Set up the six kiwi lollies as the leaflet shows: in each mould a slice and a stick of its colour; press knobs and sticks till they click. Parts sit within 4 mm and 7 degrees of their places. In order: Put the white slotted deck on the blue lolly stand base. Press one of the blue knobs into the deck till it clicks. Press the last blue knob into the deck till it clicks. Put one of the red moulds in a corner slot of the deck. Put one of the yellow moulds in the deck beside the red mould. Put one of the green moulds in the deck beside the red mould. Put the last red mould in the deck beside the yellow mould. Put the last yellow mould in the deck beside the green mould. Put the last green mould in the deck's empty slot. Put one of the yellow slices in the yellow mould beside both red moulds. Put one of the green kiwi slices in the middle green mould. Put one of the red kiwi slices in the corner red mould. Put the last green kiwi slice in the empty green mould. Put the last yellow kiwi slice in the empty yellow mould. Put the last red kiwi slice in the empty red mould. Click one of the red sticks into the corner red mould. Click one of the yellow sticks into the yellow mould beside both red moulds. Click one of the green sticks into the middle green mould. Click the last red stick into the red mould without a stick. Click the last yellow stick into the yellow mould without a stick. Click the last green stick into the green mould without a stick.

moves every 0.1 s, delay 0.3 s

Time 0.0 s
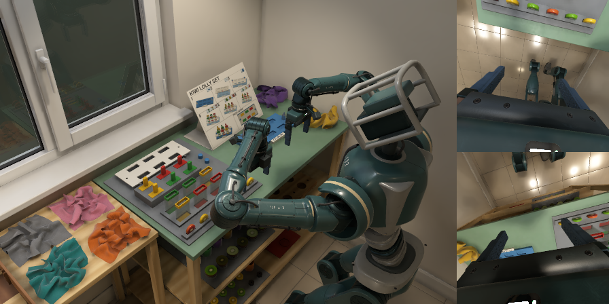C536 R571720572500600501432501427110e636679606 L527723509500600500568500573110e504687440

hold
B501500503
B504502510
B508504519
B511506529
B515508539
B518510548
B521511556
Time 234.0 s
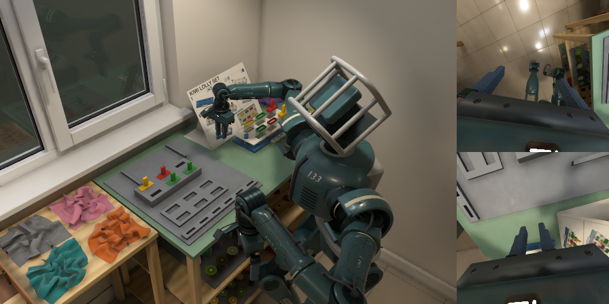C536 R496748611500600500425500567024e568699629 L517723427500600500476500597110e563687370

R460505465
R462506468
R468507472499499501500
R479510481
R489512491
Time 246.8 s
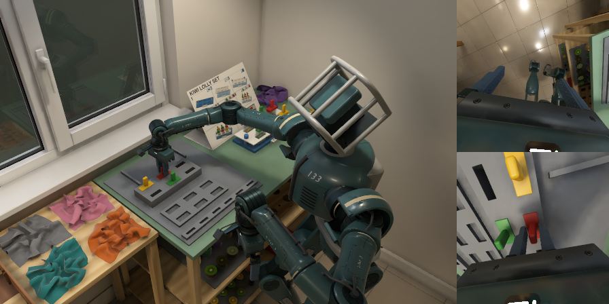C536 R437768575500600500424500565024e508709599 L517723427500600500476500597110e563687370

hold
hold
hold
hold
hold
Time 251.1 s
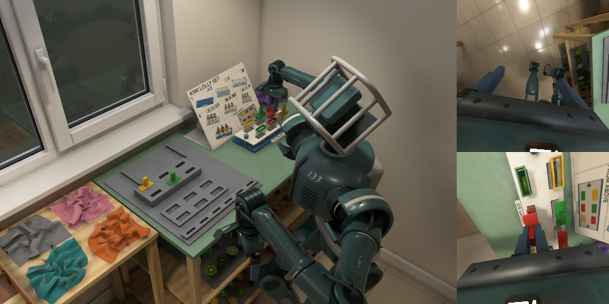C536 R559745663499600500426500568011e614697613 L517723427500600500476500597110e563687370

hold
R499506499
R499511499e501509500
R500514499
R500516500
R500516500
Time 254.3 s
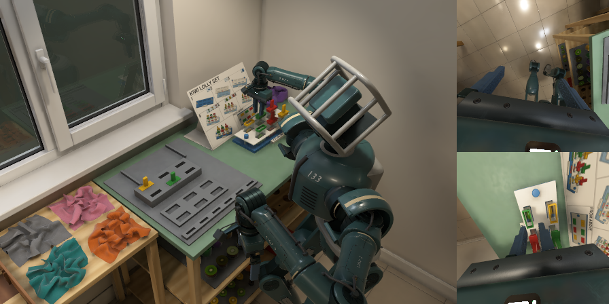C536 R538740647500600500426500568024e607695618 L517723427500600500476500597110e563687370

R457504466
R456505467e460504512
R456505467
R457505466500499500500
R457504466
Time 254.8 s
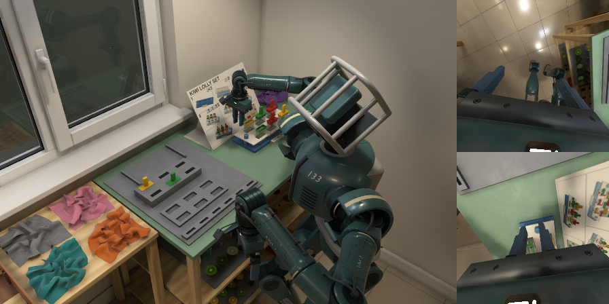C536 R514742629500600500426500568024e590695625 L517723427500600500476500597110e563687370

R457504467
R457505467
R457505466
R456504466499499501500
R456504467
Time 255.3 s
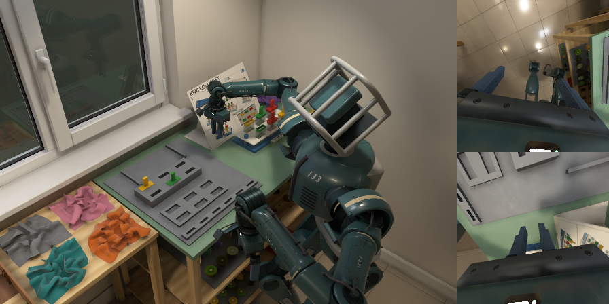C536 R491745611501600501426500567024e565697629 L517723427500600500476500597110e563687370

R457504467
R457505466
R457505466e452505476
R457504466500499500500e456502473
R457503467
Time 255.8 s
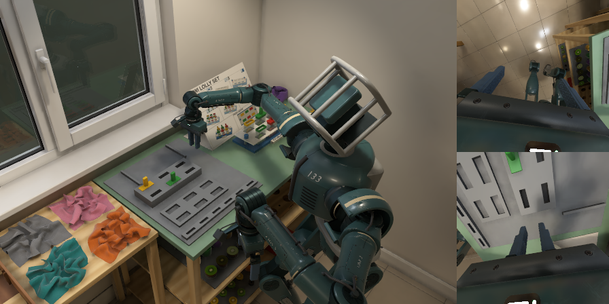C536 R467747593500600500425500566024e538701623 L517723427499600500476500597110e563687370

R457505467
R457505467
R457504467
R457504467
R459505469501499501500
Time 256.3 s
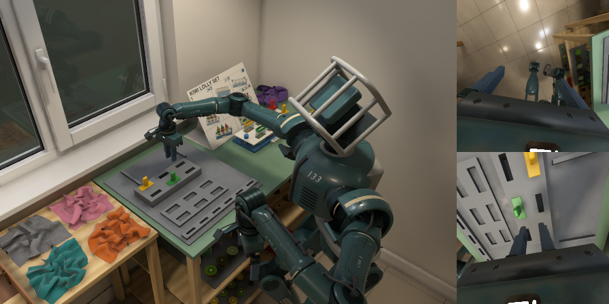C536 R444750575501600500425501566024e514704607 L517723427500600500476500597110e563687370

R464506473
R476509482
R488512492
R495509499
hold
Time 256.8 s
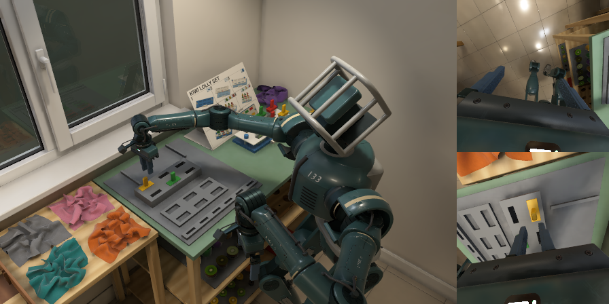C536 R424752558501600500424501565024e496703580 L517723427500600500476500597110e563687370

hold
hold
R500500501
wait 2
R500510501
R499520501
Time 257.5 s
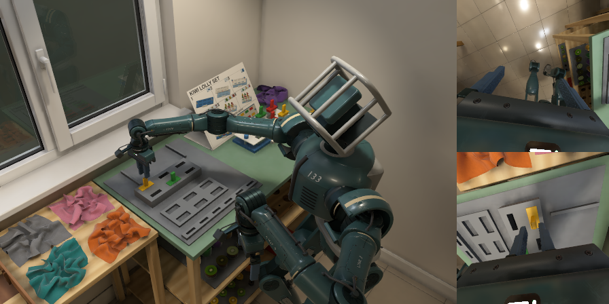C536 R422755557500600500424500565024e494704575 L517723427500600500476500597110e563687370

R499525501
R499524500
R500521500
R500516500
R500508500
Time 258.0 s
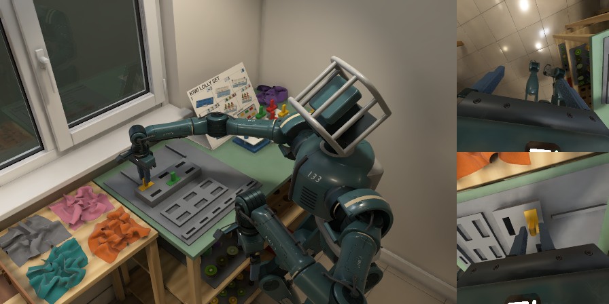C536 R421763558500600500424500565024e494707574 L517723427500600500476500597110e563687370

hold
R500500500
hold
R500500500500500500476
hold
R500500500
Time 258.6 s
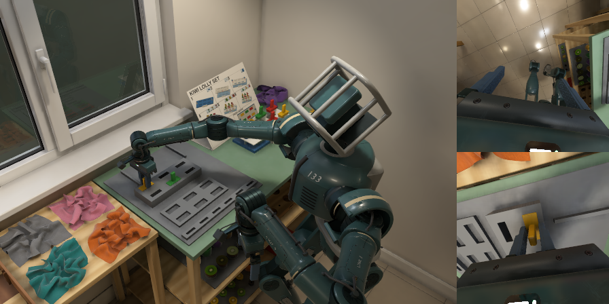C536 R421769558500600500424500565024e494710573 L517723427500600500476500597110e563687370

hold
hold
hold
hold
hold
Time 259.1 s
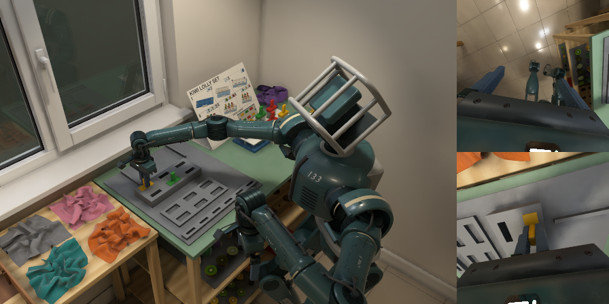C536 R421769558500600500424500565011e494710573 L517723427500600500476500597110e563687370

R500487500
R500474500
R501466501
R503467503
R511473511
R522482520
R532490530
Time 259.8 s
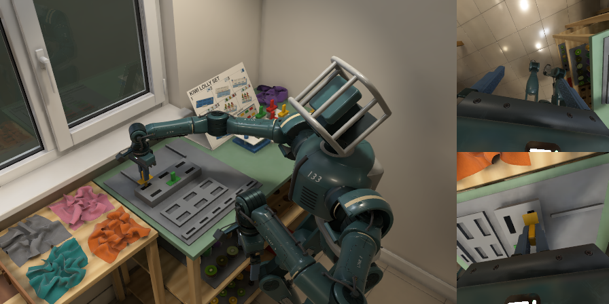C536 R422758558500600500424500565011e494706575 L517723427500600500476500597110e563687370

R538495536
R540497538
R540497537499501499500
R540497537
R541497538
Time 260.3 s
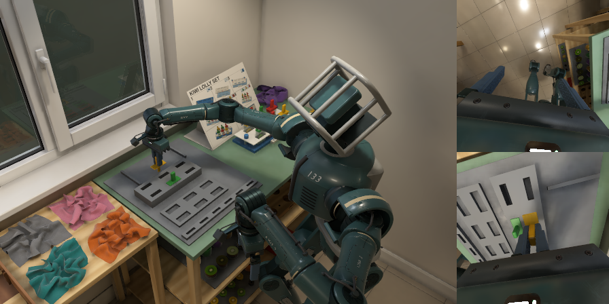C536 R436750572499600501424499565011e504704595 L517723427500600500476500597110e563687370

R541497538
R540497538
R540497538
R540497538
R540496538500501500500
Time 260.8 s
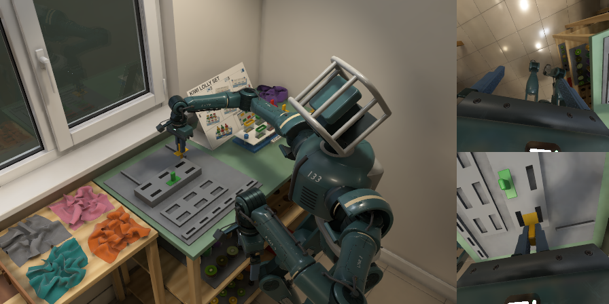C536 R458749591499600500425500566011e525703616 L517723427500600500476500597110e563687370

R540496537
R540496537
R540496538e543493507
R540497538e542495504
R540497537500501500500e542498502
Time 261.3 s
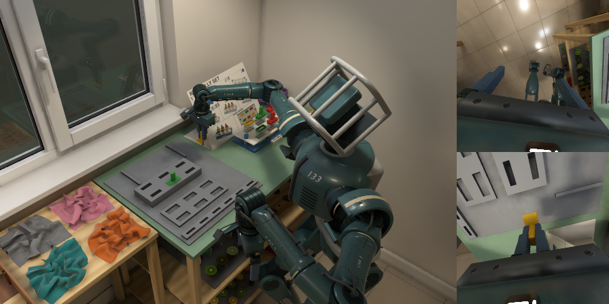C536 R479747612499600500425500567011e550699627 L517723427500600500476500597110e563687370

R540496537e539497499
R540497538
R540497538
R540496538
R540496538e529497493
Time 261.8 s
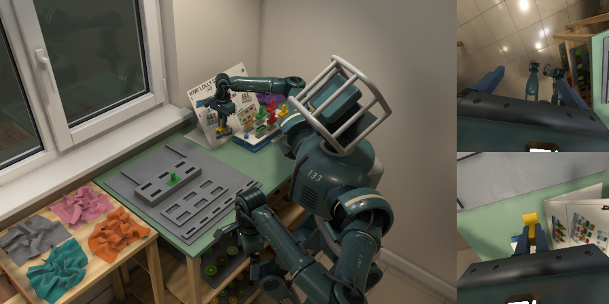C536 R501745632499600500426500567011e573696628 L517723427500600500476500597110e563686370

R540496537501501499500e526501493
R537497534
R533500530
R522505521
R511509511
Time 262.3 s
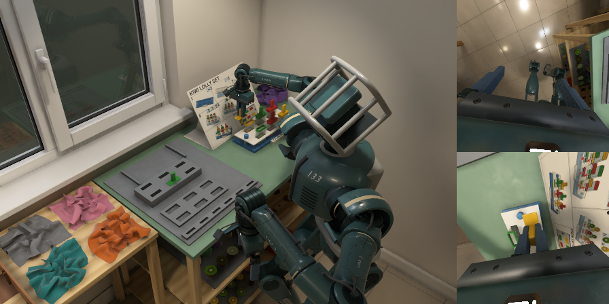C536 R522743651500600500426500568011e590695625 L517722427500600500476500597110e563687370

R503508504
R501503501
hold
hold
hold
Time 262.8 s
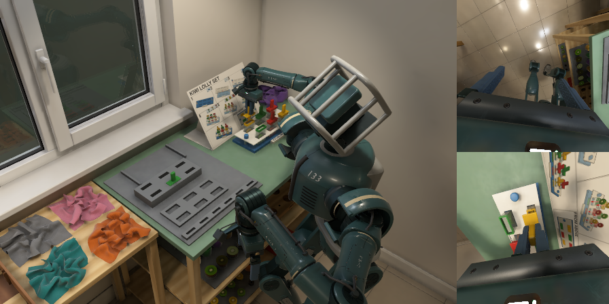C536 R530746659500600500426500568011e596695623 L517723427500600500476500597110e563687370

R501506501
R502512501
R501515501
R500515500
R500515500e501508500
R500516500e501509500
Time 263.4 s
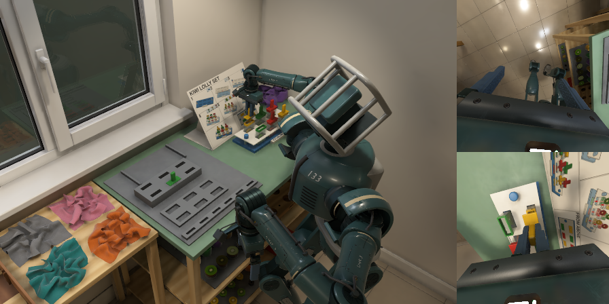C536 R531749659500600500426500568011e596695623 L517723427500600500476500597110e563687370

R500516500e500504500
R500515500
R501510500
hold
hold
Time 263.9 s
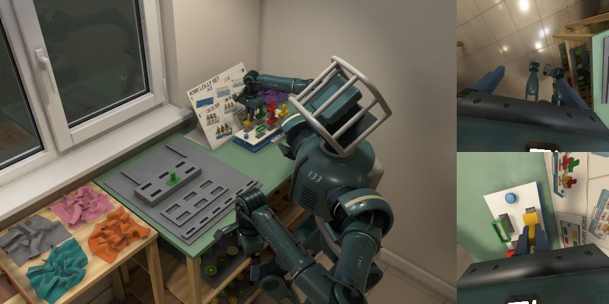C536 R531756659500600500426500568011e596697623 L517723426500600500476500597110e563687370

R500504501
R500502501499500500513
hold
hold
hold
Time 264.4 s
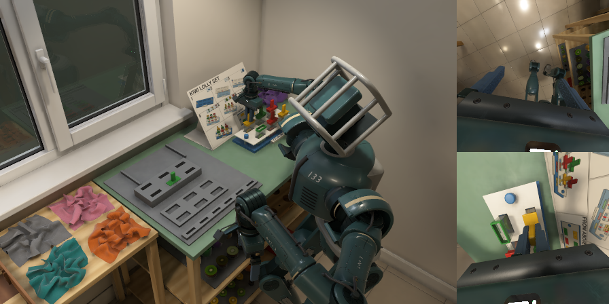C536 R531756659500600500426500568011e596697623 L517723426500600500476500597110e563687370

hold
R500499500
hold
hold
hold
R500486500
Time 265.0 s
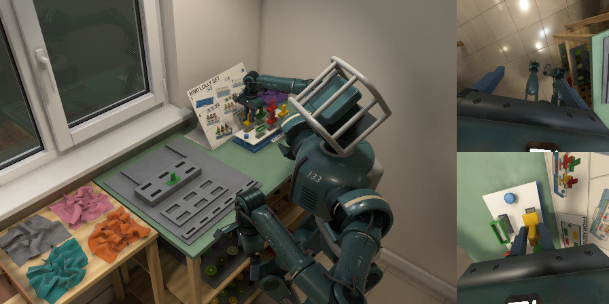C536 R531757660500600500426500568024e596697623 L517723427500600500476500597110e563687370

R500471499
R499463498e499493500
R497463496e496493501
R489474488e494496502
R480488477
R471499467
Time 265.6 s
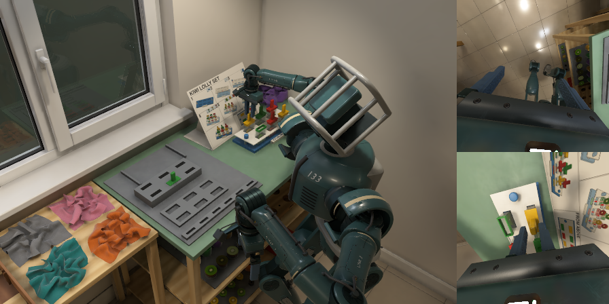C536 R531746659500600500427500568024e596695623 L517723427500600500476500597110e563687370

R466504462
R463506459
R463506459499499500500e474503507
R464506459e470506507
R464506459e468505506
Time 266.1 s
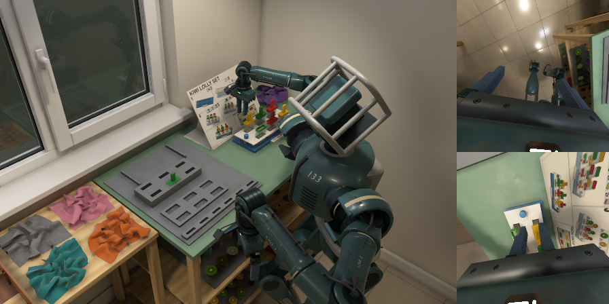C536 R519740646500600500427500568024e590693625 L517723427500600500476500597110e563687370

R465506459e466505505
R465506459500499500500
R464506459
R464507459
R464506459
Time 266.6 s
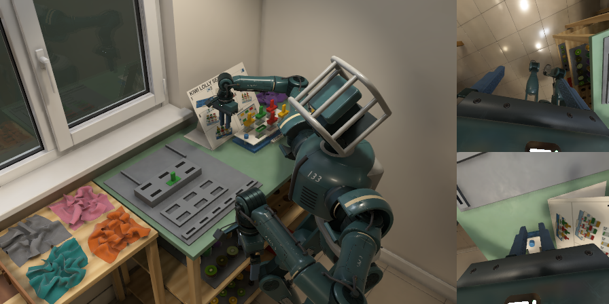C536 R500743624500600500426500567024e574696628 L517723427500600500476500597110e563686370

R464506459
R464506459500499500500
R464506459
R464506459
R465506460
